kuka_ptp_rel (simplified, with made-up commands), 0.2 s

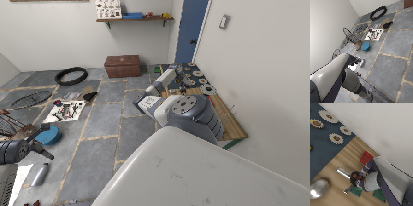R joints 50 20 89 86 -76 -74 44, 191 -745 105, 1 0 -100, -81 -59 -1, 4, tips 15 34 125, 15 62 125, 7 43 74, -10 40 66, -22 39 59. L joints 47 15 -49 91 17 -87 48, 623 50 144, 0 0 -100, -100 0 0, 96, tips 15 12 123, 21 -106 124, 4 -106 125, -13 -107 122, -28 -104 102. Torso joints 773. Base. Head -61 49. Camera 88 -69 662, 32 -58 -75, -88 -48 0

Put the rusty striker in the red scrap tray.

R: PTP_REL {A1 -0.01, A2 0.03, A3 0.02, A4 -0.06, A5 0.00, A6 0.01, A7 0.02}
R: GRIP(0.3)
R: SET_thumb({thumb_x 0.1, thumb_y 1.7, thumb_z -0.1})
R: SET_index({index_x 1.1, index_y -3.7, index_z 0.1})
